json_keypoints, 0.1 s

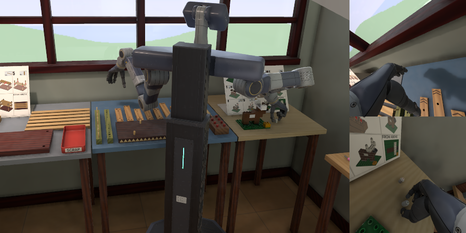R 573 -367 20, 0 0 -100, 64 -77 0, 17, tips 15 25 124, 15 69 125, 6 43 75, -10 40 66, -21 39 59. L 434 580 167, 0 0 -100, -50 -87 0, 96, tips 15 12 123, 21 -106 124, 4 -106 125, -13 -107 122, -28 -104 102. Base. Camera -1363 -300 804, 88 25 -39, 29 -96 3
{"right": {"points": [572.8, -366.5, 139.9, 560.9, -352.5, 19.9, 584.2, -380.6, 19.9], "thumb": [14.9, 24.6, 124.2], "index": [15.4, 69.1, 125.4], "middle": [6.3, 43.3, 74.6], "ring": [-9.8, 40.4, 65.7], "little": [-21.2, 38.7, 59.1]}, "left": {"points": [433.5, 580.4, 286.8, 404.5, 529.7, 167.0, 462.5, 630.2, 166.6], "thumb": [15.0, 12.0, 123.1], "index": [21.1, -105.7, 124.2], "middle": [4.0, -106.2, 125.3], "ring": [-12.6, -106.9, 121.5], "little": [-28.2, -104.4, 102.2]}, "base": [0.0, 0.0, 0.000]}

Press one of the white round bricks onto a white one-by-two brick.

{"right": {"points": [572.9, -366.3, 140.1, 563.3, -355.0, 20.1, 582.2, -377.9, 20.1], "thumb": [14.8, 28.9, 124.2], "index": [15.4, 64.7, 125.4], "middle": [5.4, 43.3, 74.3], "ring": [-9.9, 39.8, 65.0], "little": [-21.0, 38.9, 59.6]}, "left": {"points": [433.4, 580.1, 286.8, 404.5, 529.6, 167.0, 462.5, 630.0, 166.7]}, "base": [0.0, -0.3, 0.000]}
